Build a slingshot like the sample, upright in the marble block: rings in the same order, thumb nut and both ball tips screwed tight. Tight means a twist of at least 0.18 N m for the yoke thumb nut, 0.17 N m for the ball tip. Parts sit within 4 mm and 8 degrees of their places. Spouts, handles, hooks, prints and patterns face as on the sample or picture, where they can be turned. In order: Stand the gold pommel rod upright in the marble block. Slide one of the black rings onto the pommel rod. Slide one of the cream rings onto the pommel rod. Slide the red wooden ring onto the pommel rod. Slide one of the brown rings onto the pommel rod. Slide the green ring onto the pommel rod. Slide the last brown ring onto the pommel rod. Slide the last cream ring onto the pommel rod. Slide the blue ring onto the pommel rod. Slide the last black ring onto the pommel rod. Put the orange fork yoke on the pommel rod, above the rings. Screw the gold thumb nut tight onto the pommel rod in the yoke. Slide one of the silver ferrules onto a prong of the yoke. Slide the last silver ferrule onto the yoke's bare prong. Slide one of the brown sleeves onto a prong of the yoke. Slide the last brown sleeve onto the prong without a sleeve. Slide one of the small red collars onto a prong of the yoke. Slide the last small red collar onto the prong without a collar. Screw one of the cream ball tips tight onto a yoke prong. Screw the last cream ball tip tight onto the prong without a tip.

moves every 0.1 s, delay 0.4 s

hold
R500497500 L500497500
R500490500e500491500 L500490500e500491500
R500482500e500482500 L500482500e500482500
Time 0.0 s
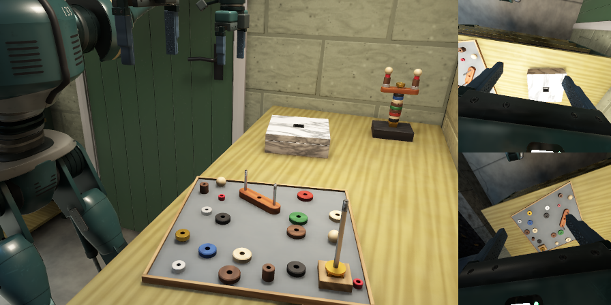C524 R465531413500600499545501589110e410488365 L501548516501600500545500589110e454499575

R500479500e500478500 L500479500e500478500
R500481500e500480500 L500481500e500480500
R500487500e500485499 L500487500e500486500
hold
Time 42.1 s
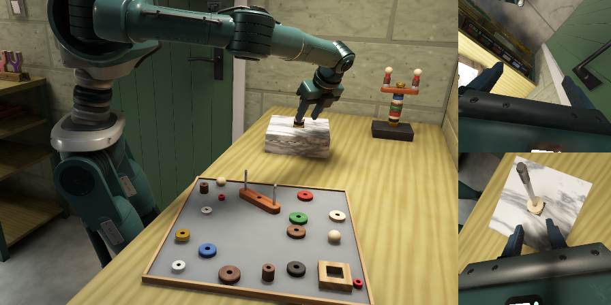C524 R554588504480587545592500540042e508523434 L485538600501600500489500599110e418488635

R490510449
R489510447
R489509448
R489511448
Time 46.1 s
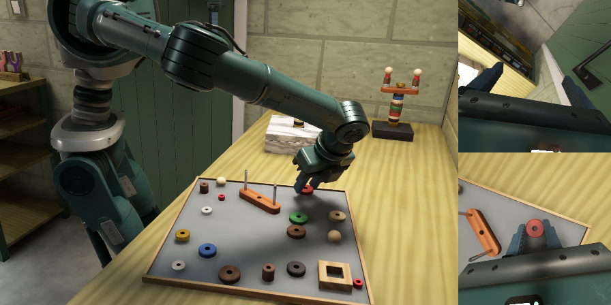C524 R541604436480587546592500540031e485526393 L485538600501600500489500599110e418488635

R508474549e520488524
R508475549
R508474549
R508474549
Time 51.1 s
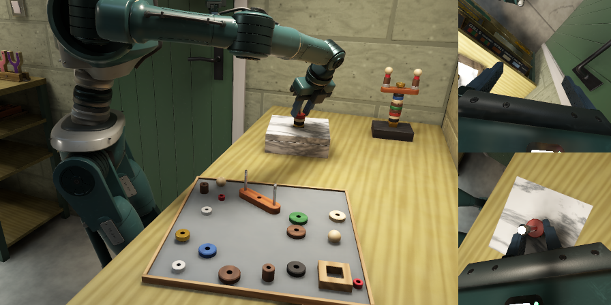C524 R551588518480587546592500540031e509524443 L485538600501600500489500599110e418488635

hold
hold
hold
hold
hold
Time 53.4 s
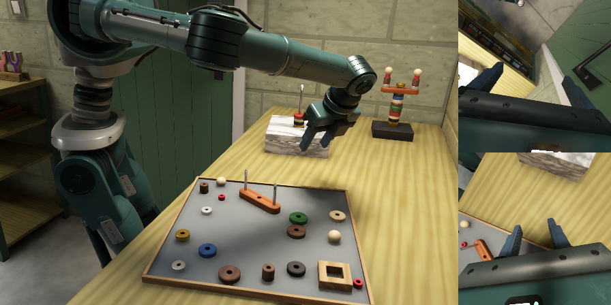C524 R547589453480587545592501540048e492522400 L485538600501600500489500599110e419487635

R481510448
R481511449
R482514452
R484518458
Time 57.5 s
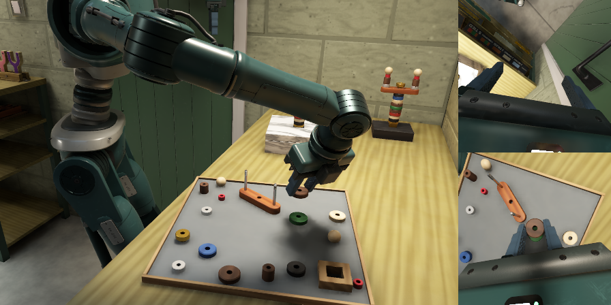C524 R533594418480587545592501540032e474522384 L485538600501600500489500599110e418487635

R511481550
R510481550
R510481550
R510482549
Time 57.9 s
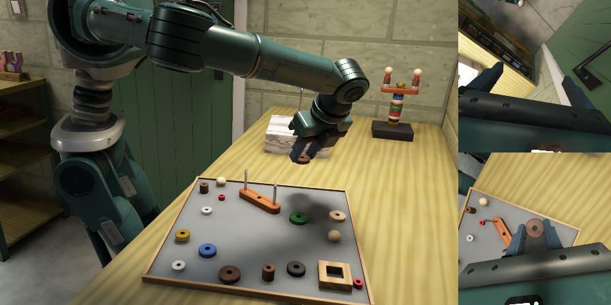C524 R538586440480587545592501540032e482519389 L485539600501600500489500599110e418488635

R510482549e522490530
R510481550
R510482549
R510482550
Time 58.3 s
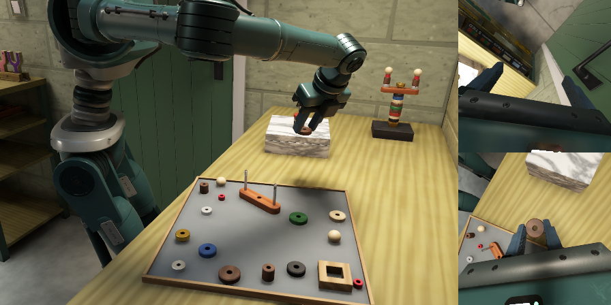C524 R543578462480587545592501540032e491517399 L485538600501600500489500599110e418488634

R511482550
R510483548
R509485546
R508489539
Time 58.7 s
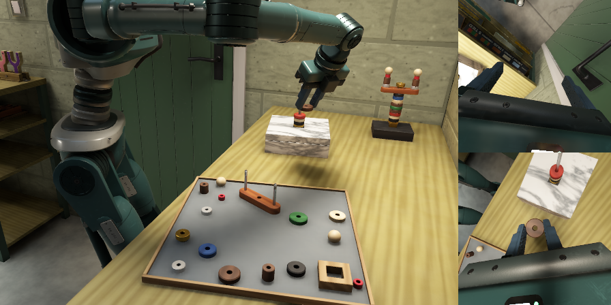C524 R547570483480587545592501540032e500513412 L485538600501600500489500599110e419488635

R506494528
R503498516
R501500506
hold
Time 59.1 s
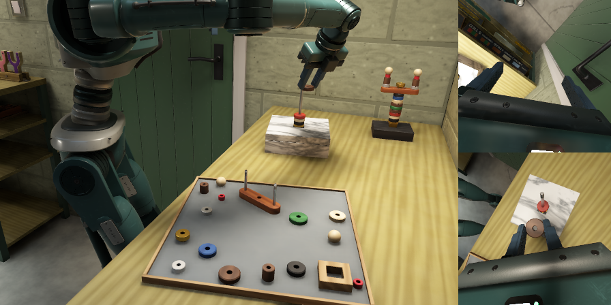C524 R552563504480587545592501540032e507511430 L485538600501600500489500599110e419488635

hold
hold
R497501508
R494502515
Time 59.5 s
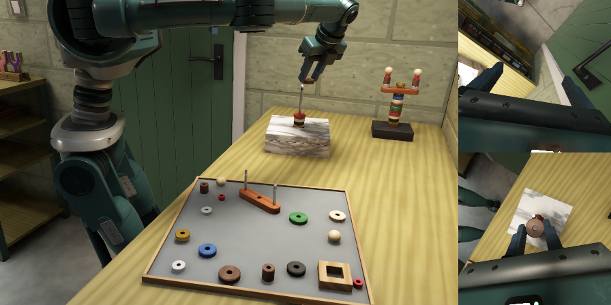C524 R554561512480587545592500540032e508511438 L485538600501600500489500599110e419488635

R493502515
R496503509e500497504
R498505504
R499506501
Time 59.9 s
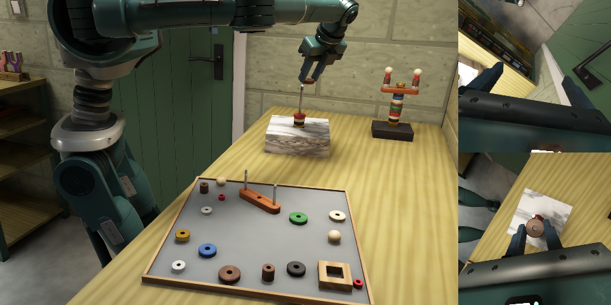C524 R553561513480587545592500539032e509511439 L485538600501600500489500599110e418488635

R499505501
R500502500
hold
hold
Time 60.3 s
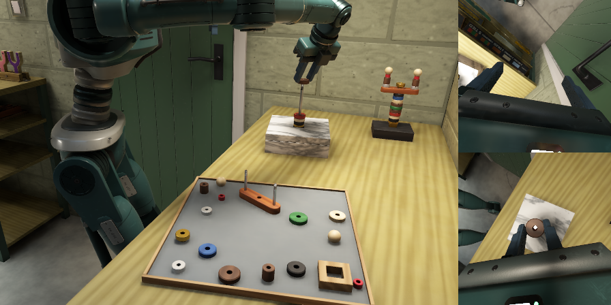C524 R552563518480587545592500539032e509511441 L485538600501600500489500599110e418487635

hold
R501505499503500501500
R501511498506500502500
R500514499505500502500
R500513500
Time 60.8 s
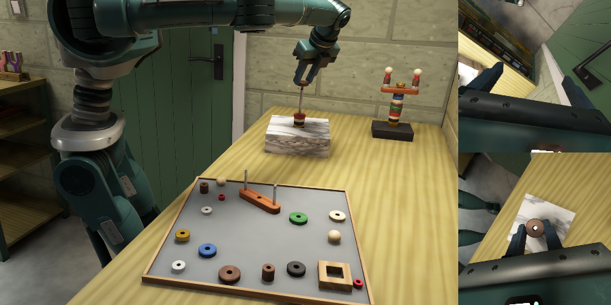C524 R551564518480587545592500540032e509511441 L485538600501600500489500599110e418487635

R500514501497500499500
R500518501494500497500
R500526501495500498500
R500532500
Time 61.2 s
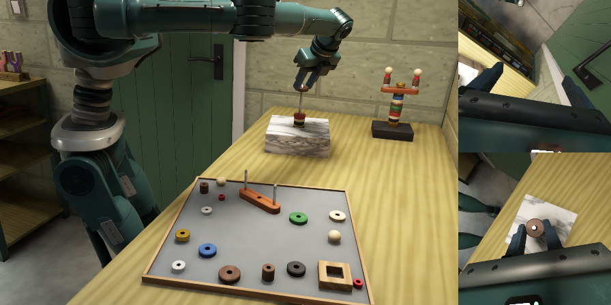C524 R551569517478583551592500540032e509515439 L486538600501600500489500599110e418487635

R500528500
R500519500
R500511500
R500507500
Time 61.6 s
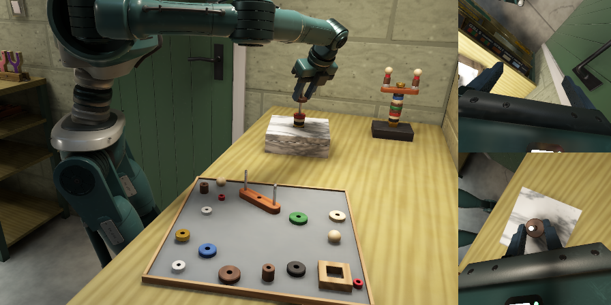C524 R551578518480587545592500540032e509518442 L485538600501600500489500599110e418487635

hold
R500501500
hold
hold
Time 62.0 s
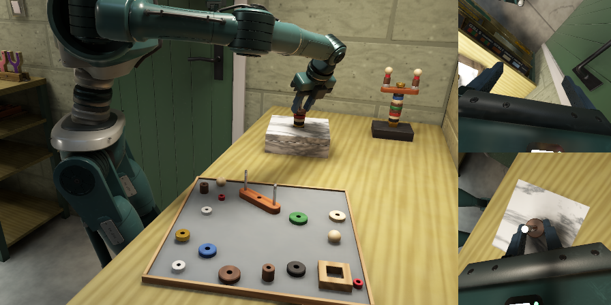C524 R551586518480587545592500540032e509523443 L485538600501600500489500599110e418487635

R500501500500500500511
hold
hold
hold
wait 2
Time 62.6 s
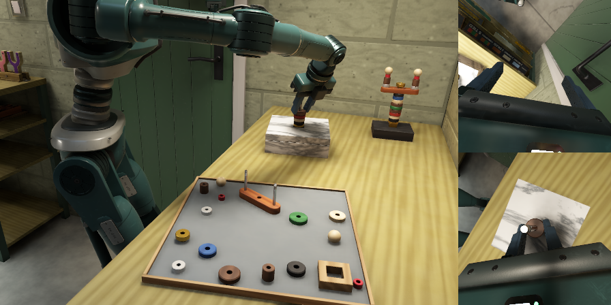C524 R551586518480587545592500540036e509523443 L485538600501600500489500599110e418487635

R499489497
R498479491
R496481473
R493491456
R492500447e489494452
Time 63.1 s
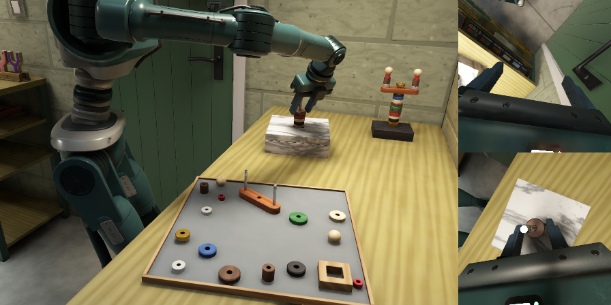C524 R551586518480587545592500540043e509523443 L485538600501600500489500599110e418487635

R491506445500500500506e487497455
R491510446e484501457
R491512446e482502461
R491512446
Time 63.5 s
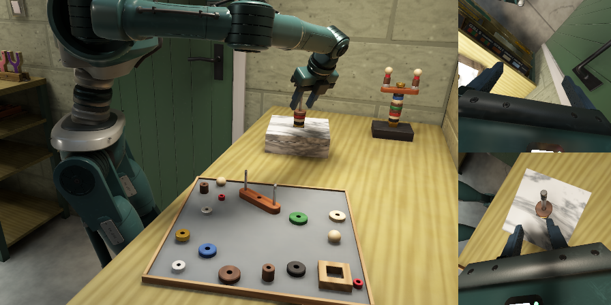C524 R549579504481587545592500540043e507519431 L485538600501600500489500599110e418487635

R492511446
R491514446
R492511447
R491511446
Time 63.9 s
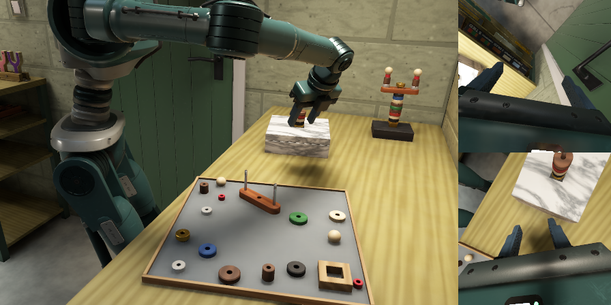C524 R545583481481587546592500539049e500519412 L486538600501600500489500599110e418488635

R491512445
R491512446
R491512447
R492513447
